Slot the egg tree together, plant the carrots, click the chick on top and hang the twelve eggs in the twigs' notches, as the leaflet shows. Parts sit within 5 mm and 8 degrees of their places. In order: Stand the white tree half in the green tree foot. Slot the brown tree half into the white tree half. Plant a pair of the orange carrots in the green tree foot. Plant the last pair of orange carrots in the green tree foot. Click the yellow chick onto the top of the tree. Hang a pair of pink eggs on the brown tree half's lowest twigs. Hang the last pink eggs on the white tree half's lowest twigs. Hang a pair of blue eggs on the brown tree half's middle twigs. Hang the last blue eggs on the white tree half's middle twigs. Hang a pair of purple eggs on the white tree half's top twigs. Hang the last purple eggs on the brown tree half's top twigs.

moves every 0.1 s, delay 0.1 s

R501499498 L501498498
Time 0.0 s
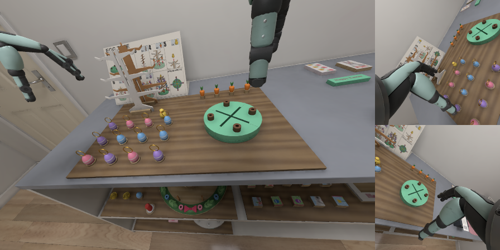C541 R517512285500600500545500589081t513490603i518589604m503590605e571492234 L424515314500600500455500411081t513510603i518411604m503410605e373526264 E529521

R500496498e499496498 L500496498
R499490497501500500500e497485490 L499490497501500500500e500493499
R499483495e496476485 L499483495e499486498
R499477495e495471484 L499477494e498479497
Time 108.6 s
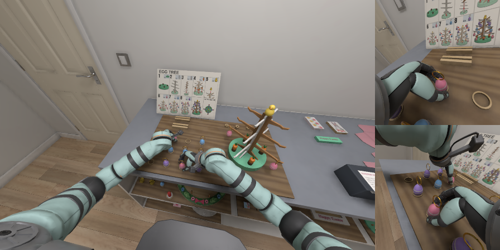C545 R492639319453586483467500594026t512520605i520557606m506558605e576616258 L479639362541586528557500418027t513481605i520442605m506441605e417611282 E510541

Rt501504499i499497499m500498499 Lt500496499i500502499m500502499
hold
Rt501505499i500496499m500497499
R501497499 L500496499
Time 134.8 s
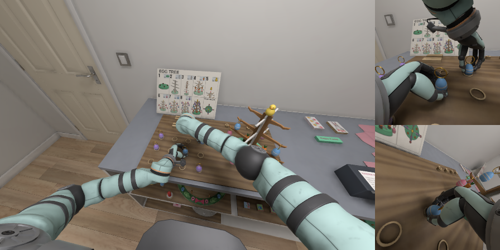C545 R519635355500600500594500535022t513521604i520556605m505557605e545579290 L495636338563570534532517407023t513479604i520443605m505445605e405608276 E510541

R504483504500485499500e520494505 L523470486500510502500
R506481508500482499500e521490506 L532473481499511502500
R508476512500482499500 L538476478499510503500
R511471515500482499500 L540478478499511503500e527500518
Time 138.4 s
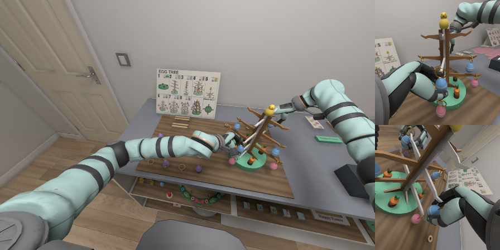C545 R596603353500600500408500539022t513521604i520555605m505556606e608568275 L549604319567573484463513408023t513479604i520443605m505444605e438591305 E510541

hold
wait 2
R497498499 L497499498
R496498499
hold
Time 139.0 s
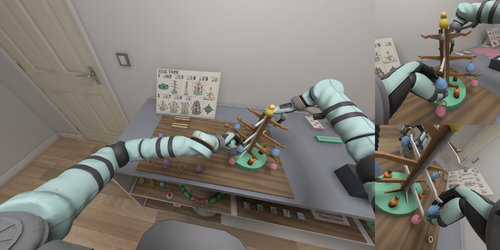C545 R596603353500600500408500539022t513521604i520555605m505556606e608568276 L549604319567573484463513408023t513479604i520443605m505444605e437591305 E510541

hold
hold
R495500496500500501500 L503501502
R491503493500500502500 L506504506500501499500
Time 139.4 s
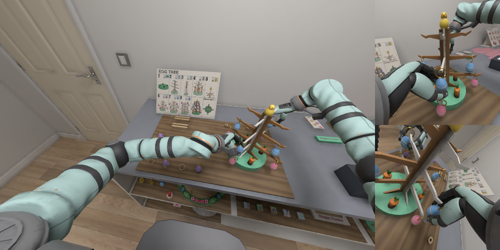C545 R595604353499600500408499539022t513521604i520555605m505556606e608568275 L549605319567573484463513408023t513479604i520443605m505444605e438591305 E510541

R490504491499501502500 L508504507
R491504491499501502500 L507504506501500499500
R493505493499500502500 L505506504
R494505496 L503506502500500499500
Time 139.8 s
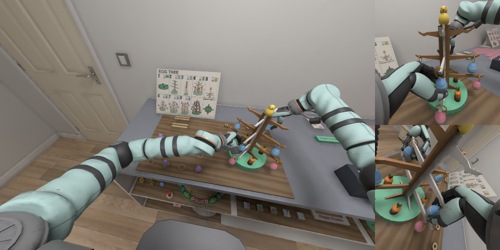C545 R591606350496600498408497540022t513521604i520555605m505556606e610572272 L553608322567572484463514408023t513479604i520443605m505444605e441592305 E510541

R496503498500500501500 L500503500
L499500499
hold
L499499499
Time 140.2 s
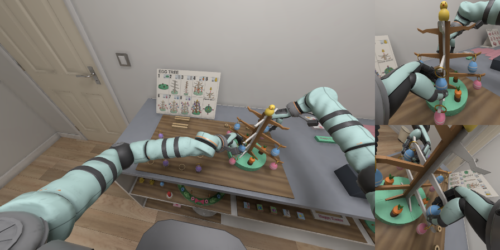C545 R591608349495600498408496540022t513521604i520555605m505556606e610573272 L553609323568572484463514408023t513479604i520443605m505444605e441593304 E510541

hold
hold
Rt500502500i500499500m500499500 Lt500498500i500502500m500501500
Rt500499500i500499500m500499500 Lt499500500i500501500m500501500
Ri500501500m500501500 Lt500501500i500499500m500499500
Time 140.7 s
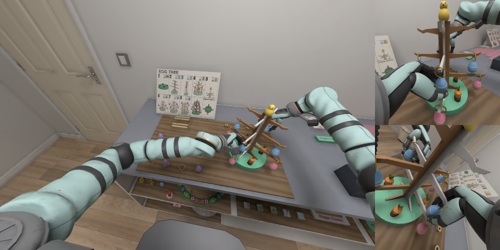C545 R591608350495600498408496540023t513521604i520555605m505556606e610572272 L553609323568572484463514408023t513479604i520443606m505444605e441593304 E510541

Rt500498500i500502500m500502500 Lt500502500i500498500m500498500
Rt500498500i500503500m500503500 Lt500502500i500497500m500497500
Rt500497500i500503500m500503500 Lt500503500i500497500m500496500
Rt500495500i500507500m500506500 Lt500504500i500495500m500493500
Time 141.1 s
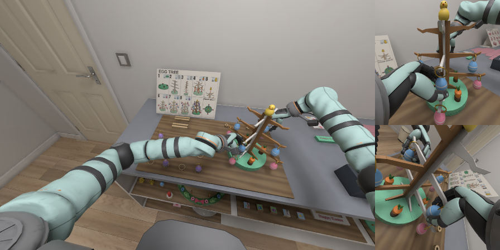C545 R591608349495600498408496540027t513519604i520558605m505559606e610572272 L553609323568572484463514408028t513482604i520441606m505442605e441593304 E510541

Rt500497500
Rt500498500m500504499
hold
hold
